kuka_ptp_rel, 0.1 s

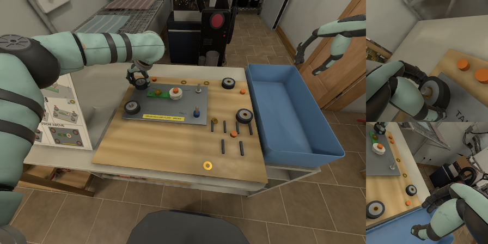R joints 75 76 -27 108 119 -101 50, 534 -248 240, 0 0 -100, 87 50 0, 34, tips 12 16 105, 18 63 105, 3 63 105. L joints 106 47 -98 69 113 -114 163, 648 261 54, 1 0 -100, -17 -99 0, 52, tips 13 -7 105, 18 -72 106, 4 -71 106. Torso joints 164. Base. Head 7 42. Camera 194 9 446, 56 10 -82, 12 -99 -3

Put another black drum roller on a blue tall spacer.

R: PTP_REL {A1 0.05, A2 -3.23, A3 -1.45, A4 -1.79, A5 -3.47, A6 0.90, A7 -0.53}
R: GRIP(55.6)
R: SET_thumb({thumb_x -0.9, thumb_y -5.2, thumb_z 0.0})
R: SET_index({index_x 0.0, index_y 5.5, index_z 0.0})
R: SET_middle({middle_x 0.0, middle_y 5.3, middle_z 0.0})
L: PTP_REL {A1 0.10, A2 0.11, A3 -0.01, A4 0.15, A5 0.09, A6 -0.08, A7 0.06}
L: GRIP(50.8)
L: SET_thumb({thumb_x 0.4, thumb_y 4.0, thumb_z 0.0})
L: SET_index({index_x 0.0, index_y -3.2, index_z 0.0})
L: SET_middle({middle_x 0.0, middle_y -2.1, middle_z 0.1})
